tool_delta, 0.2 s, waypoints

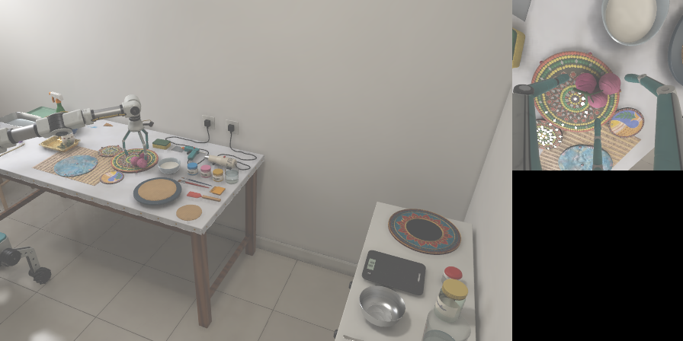R -623 1120 1992, 0 100 0, -37 0 -93, 123, tips 0 -70 200, 59 34 200, -58 34 200. Base. Camera 1160, 1 52 85, 100 -1 0

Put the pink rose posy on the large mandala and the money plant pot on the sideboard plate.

R500501531500500502505t500499500i502501499m498501499 B500500500
